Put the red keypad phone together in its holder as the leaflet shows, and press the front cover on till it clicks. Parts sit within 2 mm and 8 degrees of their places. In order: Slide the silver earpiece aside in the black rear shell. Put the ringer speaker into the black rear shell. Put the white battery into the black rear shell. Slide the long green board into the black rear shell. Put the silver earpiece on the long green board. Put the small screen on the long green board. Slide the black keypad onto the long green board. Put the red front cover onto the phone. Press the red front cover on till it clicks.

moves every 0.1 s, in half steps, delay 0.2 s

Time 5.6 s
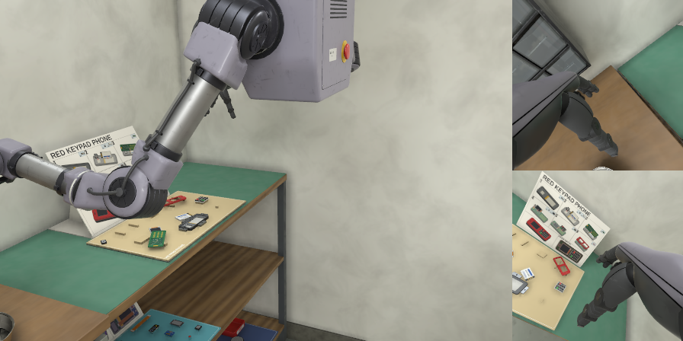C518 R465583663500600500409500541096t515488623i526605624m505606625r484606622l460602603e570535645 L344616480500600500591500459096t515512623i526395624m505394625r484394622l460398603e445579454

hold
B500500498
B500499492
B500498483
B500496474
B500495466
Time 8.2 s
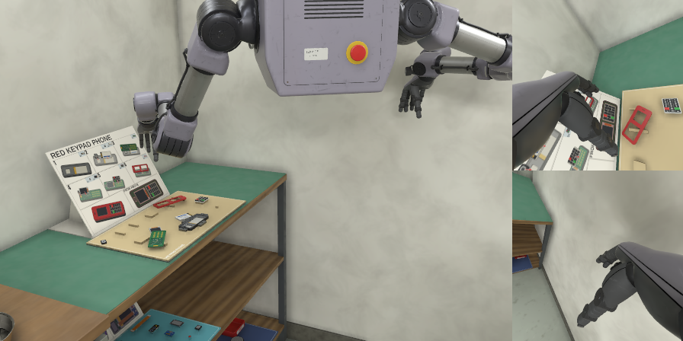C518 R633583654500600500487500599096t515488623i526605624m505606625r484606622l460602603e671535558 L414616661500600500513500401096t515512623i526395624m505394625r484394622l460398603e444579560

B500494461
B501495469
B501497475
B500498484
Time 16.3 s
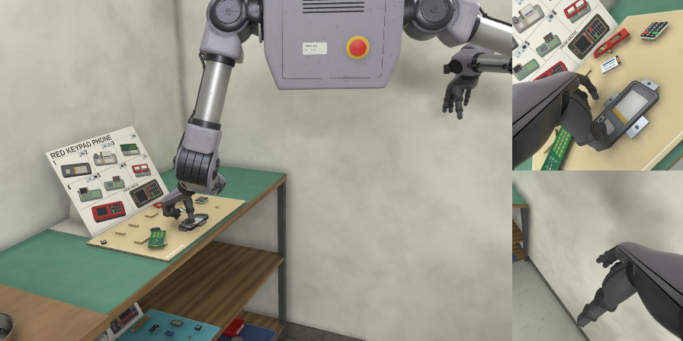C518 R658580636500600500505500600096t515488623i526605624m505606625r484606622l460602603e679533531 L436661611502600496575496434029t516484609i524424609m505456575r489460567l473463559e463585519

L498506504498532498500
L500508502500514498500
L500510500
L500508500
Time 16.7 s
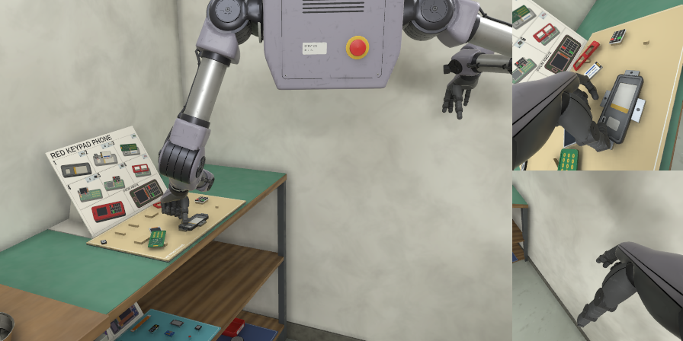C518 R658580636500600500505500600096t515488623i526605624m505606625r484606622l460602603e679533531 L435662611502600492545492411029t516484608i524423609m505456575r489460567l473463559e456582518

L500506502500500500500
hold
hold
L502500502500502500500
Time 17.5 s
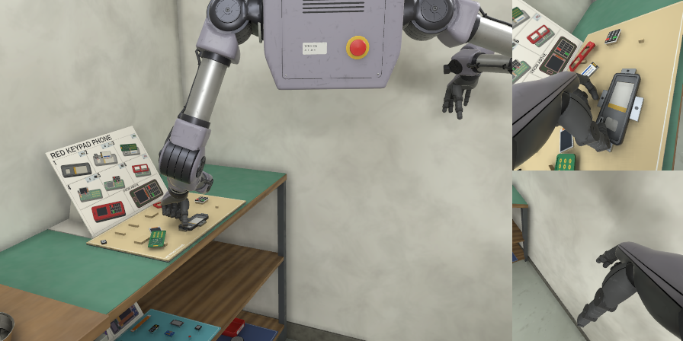C518 R658580636500600500505500600096t515488623i526605624m505606625r484606622l460602603e679533531 L436664612502600493542492410029t516484608i524423609m505456575r489460567l473463559e456583519

hold
L502500502500502500500
L502500504502504500500
L505500506502506502500
L505498508502508502500
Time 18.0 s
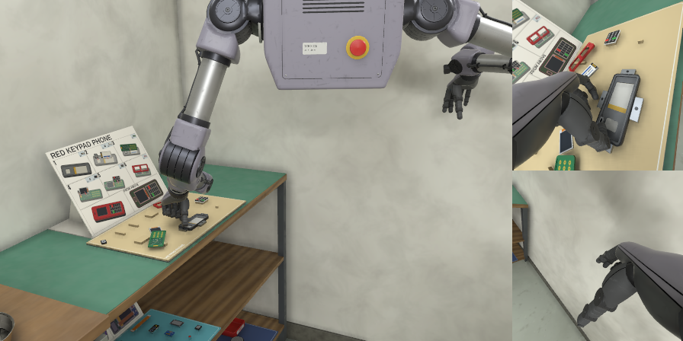C518 R658580636500600500505500600096t515488623i526605624m505606625r484606622l460602603e679533531 L436664613502600493542492409029t516484608i524423609m505456575r489460567l473463559e456583519

L505498510504508500500
L503498508504506500500
L503500506502504502500
L505500506502504502500
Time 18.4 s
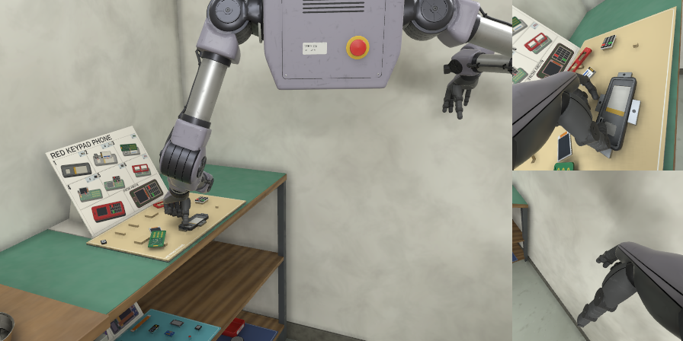C518 R658580636500600500505500600096t515488623i526605624m505606625r484606622l460602603e679533531 L437664614502600495537495407029t516484608i524423609m505456575r489460567l473463559e456583520

L503500506
hold
hold
hold
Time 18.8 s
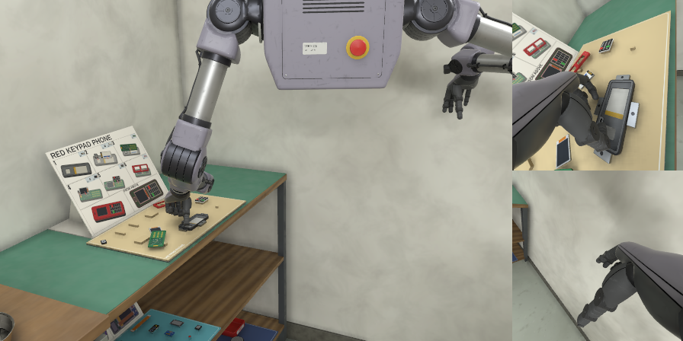C518 R658580636500600500505500600096t515488623i526605624m505606625r484606622l460602603e679533531 L437664616501600497534497406029t516484608i524423609m505456575r489460567l473463559e457583520

hold
L502492496t500497500i500503500
L501484492500502500500t500494500i499507500
L501482492500518500500t500491500i499510500
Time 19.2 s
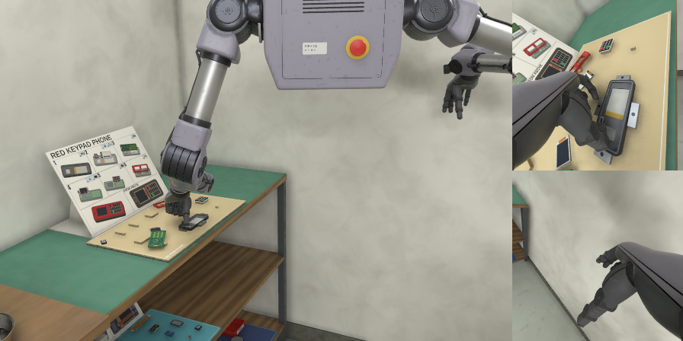C518 R658580636500600500505500600096t515488623i526605624m505606625r484606622l460602603e679533531 L437663616501600497534497406029t516484608i524424609m505456575r489460567l473463559e457583520

L503484492502536500500t500489500i499510500
L503488490504554498500t500491500i500505500
L503494488504564498500t500494500i500505500
L503498492504558500500i500502500
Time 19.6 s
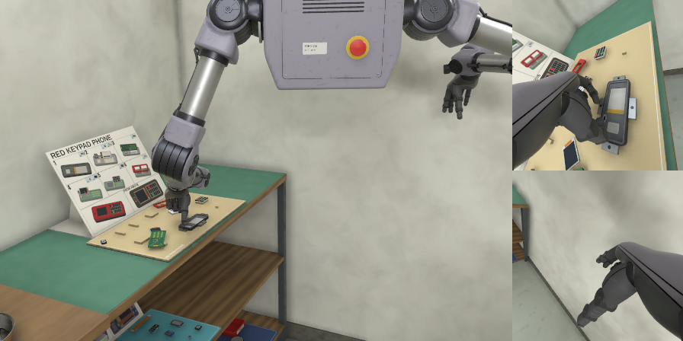C518 R658580636500600500505500600096t515488623i526605624m505606625r484606622l460602603e679533531 L438660614500600497516497401013t516473609i523435609m505456575r489460567l473463559e452580517

L503500494502544500500t500502498i499507497m500500498r500500498
L502502496502528498500t500505500i500501500m500500499r500500499
L500502498500514498500t500501500i500501501
Lt500498500m500500501r500500501
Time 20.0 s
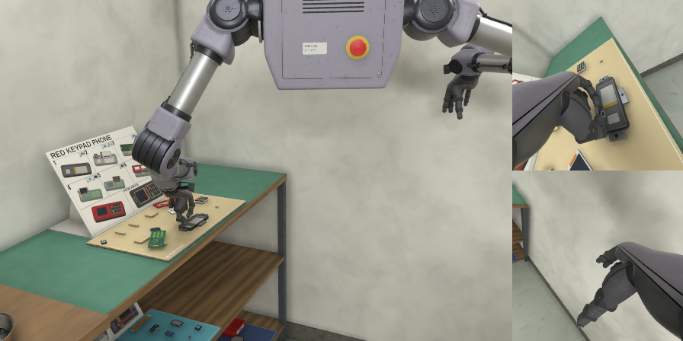C518 R658580636500600500505500600096t515488623i526605624m505606625r484606622l460602603e679533531 L439659612499600500477500403007t516470608i522440608m505456574r489460566l473463559e442575517

L502502500t501490497i499509496m500500499r500500499l500499499
Lt500499500i500499500m500500501r500500501l500499500
Lt500499501i500498501
Lm500500501r500500501l500500501
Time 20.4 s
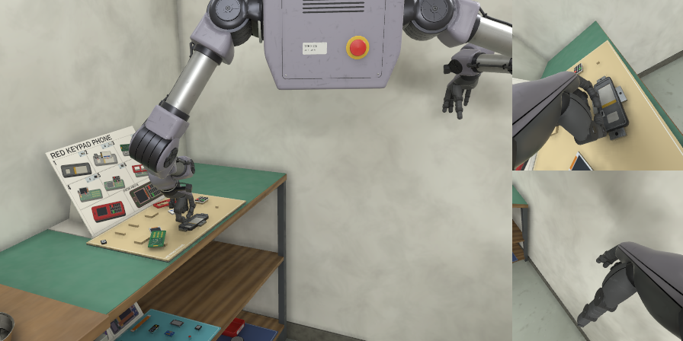C518 R658580636500600500505500600096t515488623i526605624m505606625r484606622l460602603e679533531 L439660612500600500473500404001t516467607i522444607m505456573r489460565l473462559e440574518

L500510500
L500518500
L500516500
L500510500500498500500
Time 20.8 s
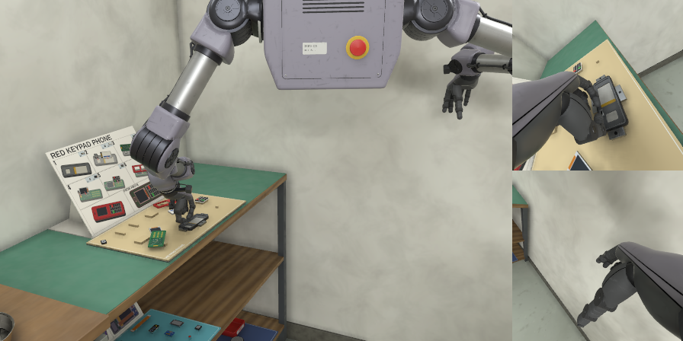C518 R658580636500600500505500600096t515488623i526605624m505606625r484606622l460602603e679533531 L439661612500600499473499404004t516468608i522440610m505456575r489460566l473462560e441575518

hold
L500502500
hold
hold
Lt499501501
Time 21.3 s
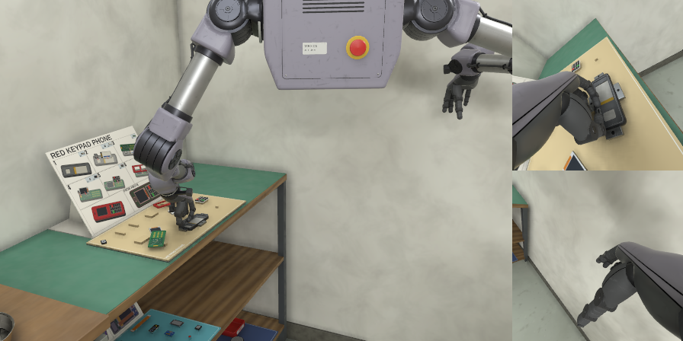C518 R658580636500600500505500600096t515488623i526605624m505606625r484606622l460602603e679533531 L439663612500600500474500403004t516467608i522440610m505456575r489460566l473462560e442576519

hold
L502502502
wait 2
L500500500
L502498500
hold
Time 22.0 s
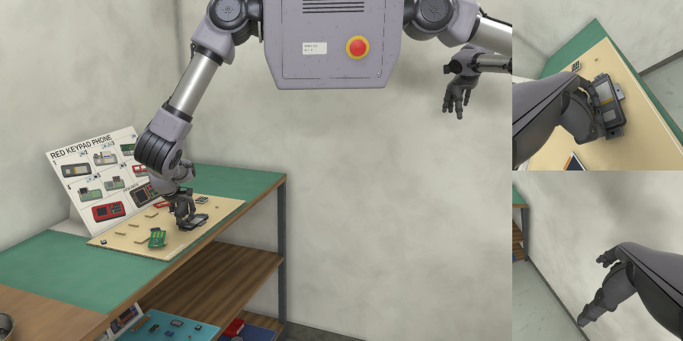C518 R658580636500600500505500600096t515488623i526605624m505606625r484606622l460602603e679533531 L439663612500600499474499403005t515468608i522440610m505456575r489460566l473462560e443576519

hold
hold
L500502502
hold
L502502504
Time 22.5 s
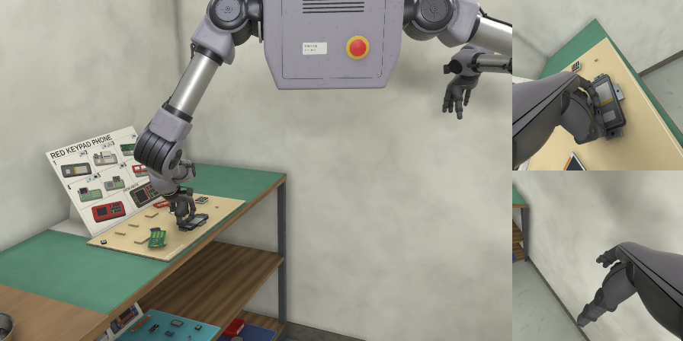C518 R658580636500600500505500600096t515488623i526605624m505606625r484606622l460602603e679533531 L439663612500600500474500403005t515468609i522440610m505456575r489460566l473462560e443576519

Lt501500500
hold
L500502500
hold
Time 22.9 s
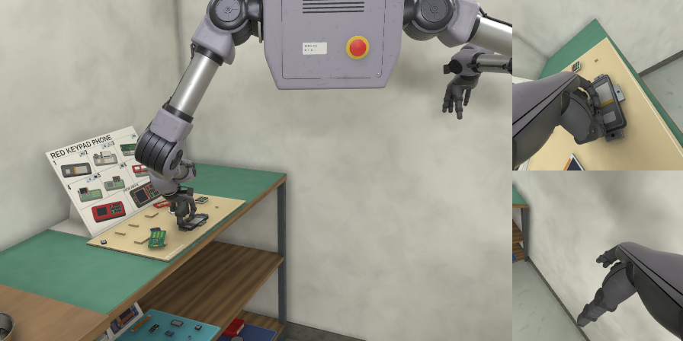C518 R658580636500600500505500600096t515488623i526605624m505606625r484606622l460602603e679533531 L439663612500600499474499403005t515468608i522440610m505456575r489460566l473462560e443576519

Lt500498500i500502500
L500500502t500495500i500505500
L502500504
L502500504t500496500i500505500
Lt500499499i500502499m500500499r500500499
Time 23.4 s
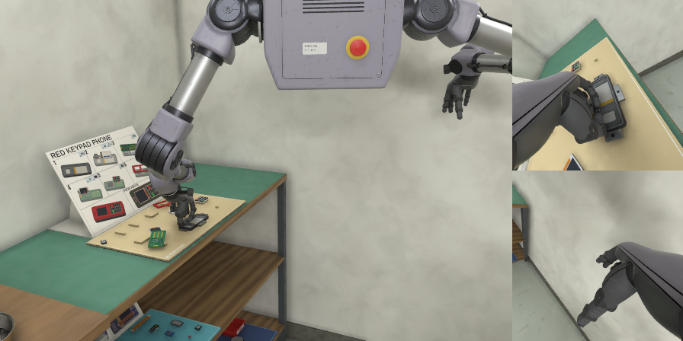C518 R658580636500600500505500600096t515488623i526605624m505606625r484606622l460602603e679533531 L439663613500600500474500403002t516466608i522442610m505456575r489460566l473462560e443577519

L500502502t501497497i500503497m500500497r500500497l500500498
hold
L500500500t501495498i500504498m500500497r500500497l500500497
Lt500495499m500500497r500500497
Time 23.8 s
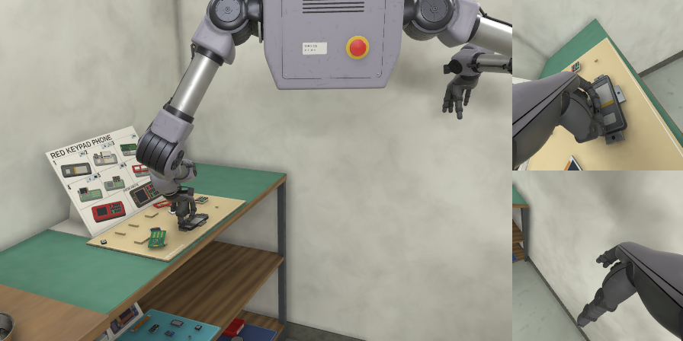C518 R658580636500600500505500600096t515488623i526605624m505606625r484606622l460602603e679533531 L440663613500600500474500403001t516466609i522443610m505456573r489460565l473462559e443577520

hold
Lm500500497r500499497l500500498
hold
hold
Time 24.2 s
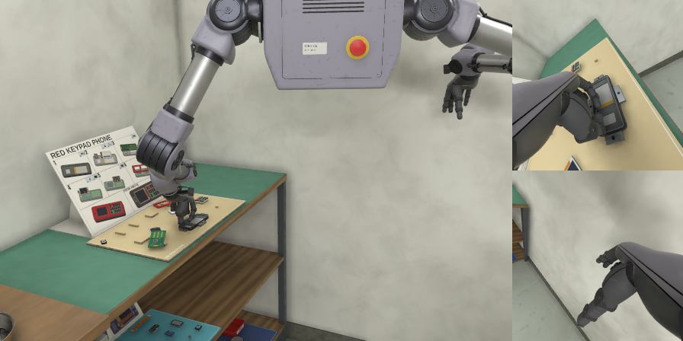C518 R658580636500600500505500600096t515488623i526605624m505606625r484606622l460602603e679533531 L440663613500600500474500403001t515466609i522443610m505456569r489460561l473462556e443577520

L500496500i500505498m500500498l500499499
L500490500
L494484505500492500500
L489482507500482500500
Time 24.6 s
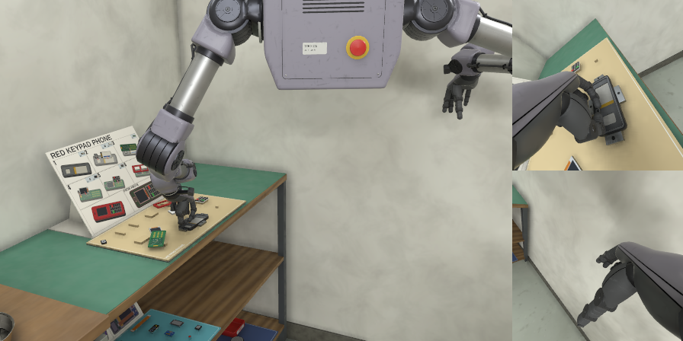C518 R658580636500600500505500600096t515488623i526605624m505606625r484606622l460602603e679533531 L440663613500600500474500403001t515466609i522443610m505456567r488459559l473462555e443577520

L479486512500466500500
L472494517500454500500
L472506519500452500500
L476514517500458500500
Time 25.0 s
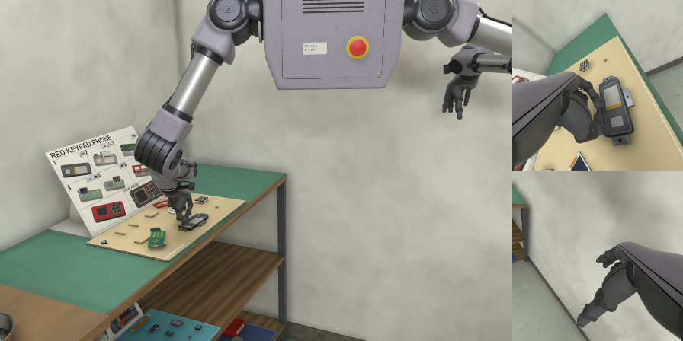C518 R658580636500600500505500600096t515488623i526605624m505606625r484606622l460602603e679533531 L437660615500600499488499401001t515466609i522443610m505456566r488459559l473461554e443576519

L485518512500474500500
L493518507500488502500
L496514500
L500510500
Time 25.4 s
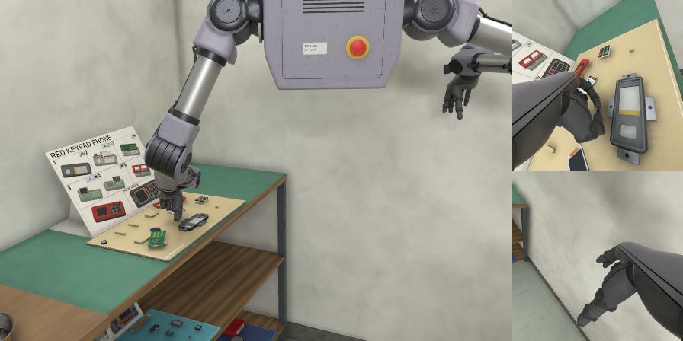C518 R658580636500600500505500600096t515488623i526605624m505606625r484606622l460602603e679533531 L432662618501600499517499402001t515466609i522443610m505456566r488459559l473461554e448580522

L500506500
hold
hold
Lt501497498i500504498
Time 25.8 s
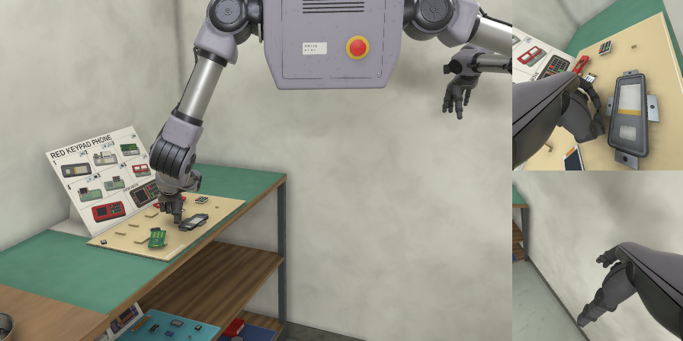C518 R658580636500600500505500600096t515488623i526605624m505606625r484606622l460602603e679533531 L431664618500600499519499402001t515466609i522443610m505456566r488459559l473461554e450581523

L500500500t501499499i500501499
Lt500501500i500499500
hold
Li500498500
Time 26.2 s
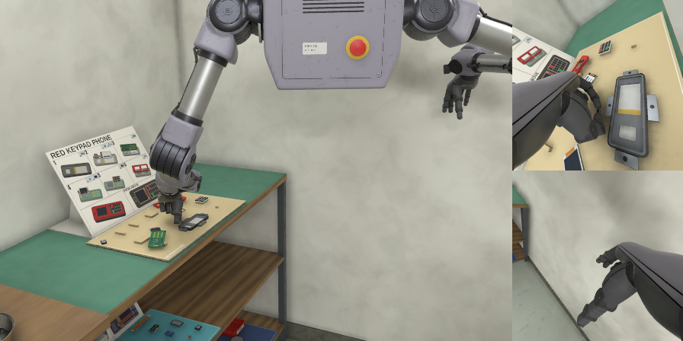C518 R658580636500600500505500600096t515488623i526605624m505606625r484606622l460602603e679533531 L431664618500600499519499402001t515466609i522443610m505456566r488459559l473461554e450581523

Lt500504500i501496500m500500503r500501502l500501502
Li500496500m500500505r500501504l500501504
Lt500502500m500500506r500501505l500501504
Lm500500505r500500504l500500503
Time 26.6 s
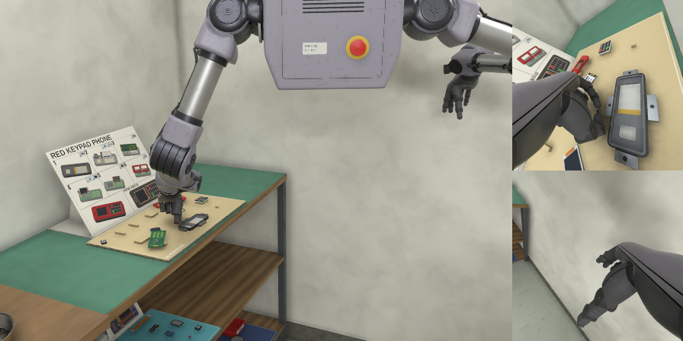C518 R658580636500600500505500600096t515488623i526605624m505606625r484606622l460602603e679533531 L431664618500600499519499402004t515467609i522441610m505456567r488459560l473461554e450581523

Li500499499
Li500500499m500500502l500500501
Lr500500501
L500498500
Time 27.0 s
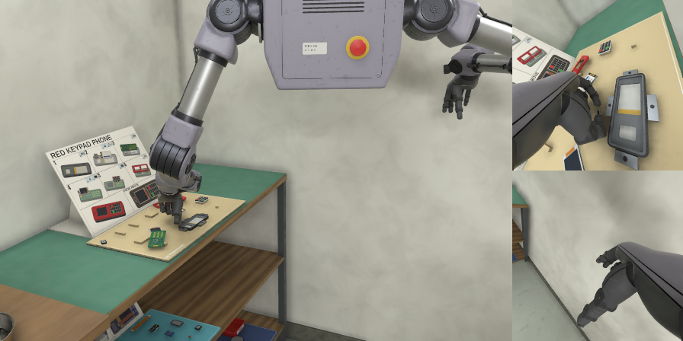C518 R658580636500600500505500600096t515488623i526605624m505606625r484606622l460602603e679533531 L431664618500600499519499402007t515469609i522438609m505457574r489460565l473462559e450581523

L500494500
L498488498500498500500
L489486493502488500500
L480486486500478500500
L467488473500462500500
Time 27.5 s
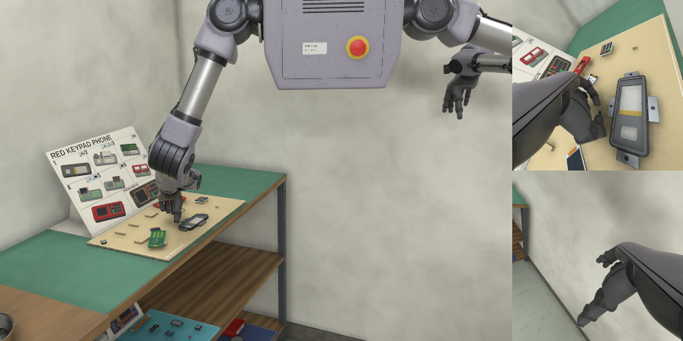C518 R658580636500600500505500600096t515488623i526605624m505606625r484606622l460602603e679533531 L431662618500600499521499402007t515469609i522438609m505457574r489460566l473462559e449580522

L454490464500446500500
L443494454500434500500
L437494452500428500500
L432496449500424502500
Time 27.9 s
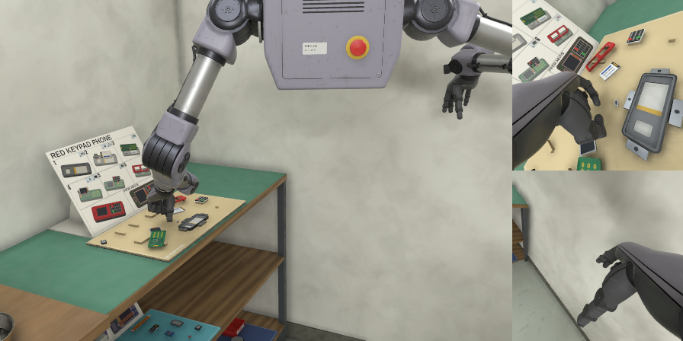C518 R658580636500600500505500600096t515488623i526605624m505606625r484606622l460602603e679533531 L423660611501600500552499415007t515469609i522438609m505457574r489460566l473462559e447578518

L432498449500422502500
L434498448498422502500
L432498447498420500500
L432500449498422500500
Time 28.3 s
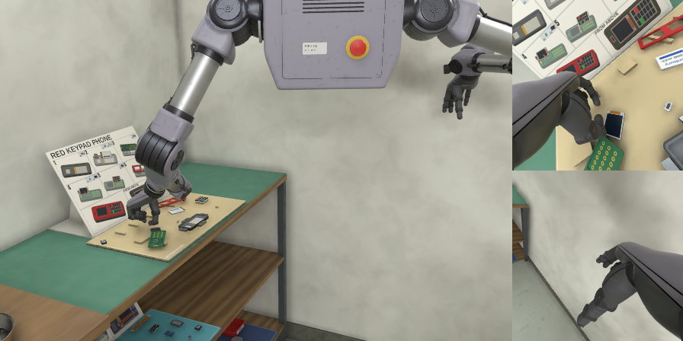C518 R658580636500600500505500600096t515488623i526605624m505606625r484606622l460602603e679533531 L408659600501600501590500457007t515469609i522438609m505457574r489460566l473462559e444576516

L432502449498422500500
L437502452498426500500
L441504454498430500500
L452504461498442500500
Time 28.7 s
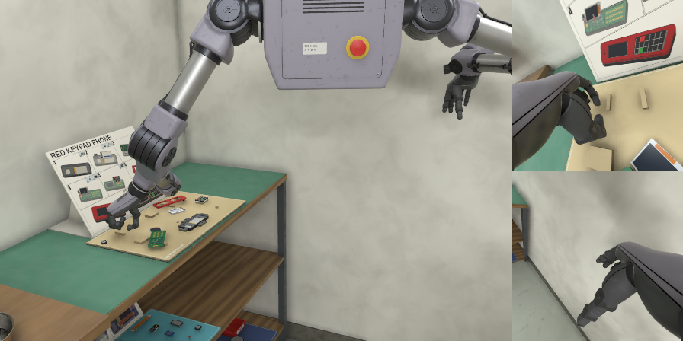C518 R658580636500600500505500600096t515488623i526605624m505606625r484606622l460602603e679533531 L393659589500600501599499515007t515469609i522438609m505457574r489460566l473462559e439574520

L463504470498454500500
L474506479498468500500
L485506489498480500500
L493504495
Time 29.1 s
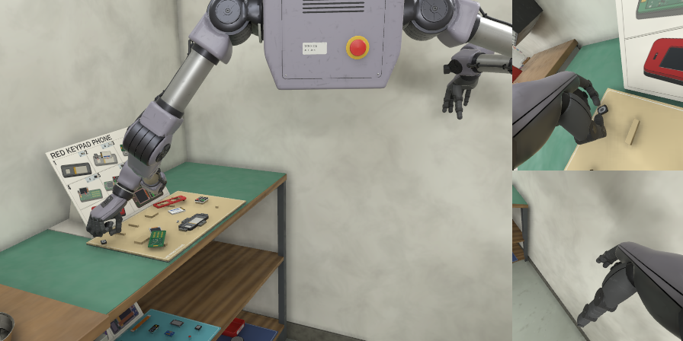C518 R658580636500600500505500600096t515488623i526605624m505606625r484606622l460602603e679533531 L383660581500600501585500553007t515469609i522438609m505457574r489460566l473462559e435573527

hold
hold
hold
L500510500
L500520498
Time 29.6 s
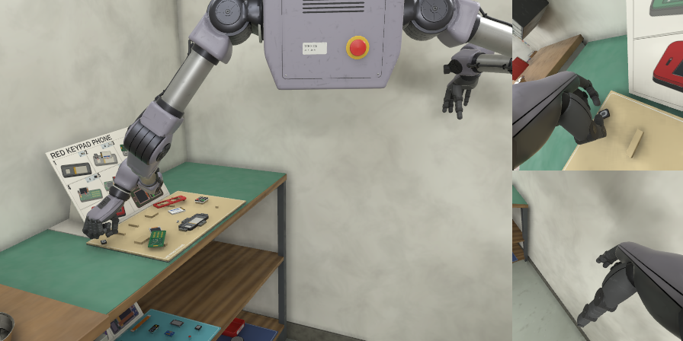C518 R658580636500600500505500600096t515488623i526605624m505606625r484606622l460602603e679533531 L381660580500600500581500558007t515469609i522438609m505457574r489460566l473462559e434573529

L502518500
L502512500
L500506500
hold
